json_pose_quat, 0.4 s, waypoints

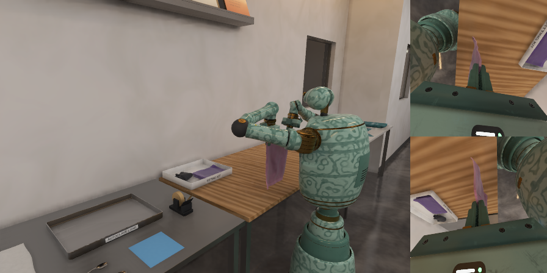R 336 -121 324, 5 34 -94, -100 2 -5, 3. L 337 115 322, 8 -9 -99, 100 -1 9, 4. Base. Camera -444 1450 706, 68 -70 -22, -71 -70 -1
{"right": {"position": [0.336, -0.121, 0.324], "rotation": [0.142, -0.694, 0.699, 0.103], "gripper": 0.003}, "left": {"position": [0.337, 0.115, 0.322], "rotation": [0.060, 0.712, 0.700, 0.000], "gripper": 0.004}, "base": [0.000, 0.000, 0.000]}

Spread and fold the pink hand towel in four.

{"right": {"position": [0.348, -0.122, 0.276], "rotation": [0.129, -0.694, 0.699, 0.114], "gripper": 0.000}, "left": {"position": [0.349, 0.113, 0.268], "rotation": [0.034, 0.709, 0.704, -0.001], "gripper": 0.006}}
